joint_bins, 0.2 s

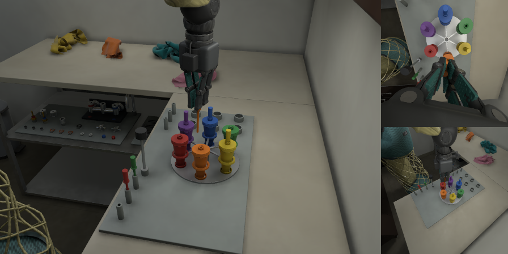R joints 145 37 18 104 -51 -57 -5, 721 -364 248, 0 0 -100, 53 -85 0, 6. Torso joints 655. Camera 392 -1030 627, 36 77 -53, 91 -42 0

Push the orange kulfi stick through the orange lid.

127 131 124 126 126 130 124 0 127
